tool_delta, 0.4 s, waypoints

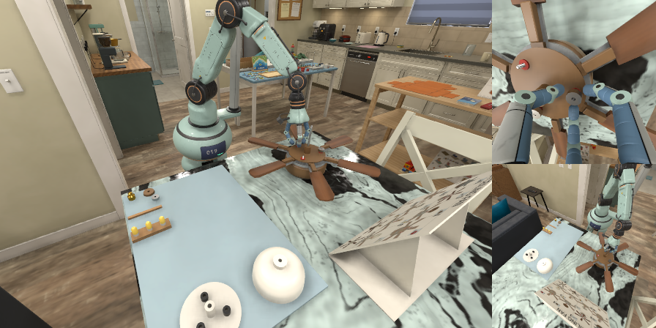R 226 470 844, 11 98 -17, 6 16 98, 34, tips 0 -25 147, 21 12 146, -22 12 147. Base. Camera 574, 0 57 82, 100 0 0

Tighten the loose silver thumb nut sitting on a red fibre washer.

R499500502497501397500t500499499i500500500m499501500
